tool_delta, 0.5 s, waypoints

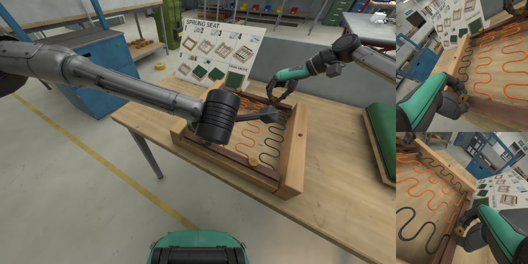R 317 327 460, -3 100 1, -86 -3 51, 16, tips 15 28 124, 24 60 125, 6 59 125, -10 43 56, -22 42 51. L 25 325 247, -1 100 3, 16 3 -99, 18, tips 15 -30 124, 24 -62 125, 7 -64 125, -10 -43 56, -22 -42 51. Base. Head 0 38. Camera 414, 0 77 64, 100 0 0

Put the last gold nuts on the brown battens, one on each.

R500501506500500500485t500522493i497490497m500491496r500499500l501499501 L500500507500500500485t502487496i499504499m499509496r499500500l500500500 B500500500
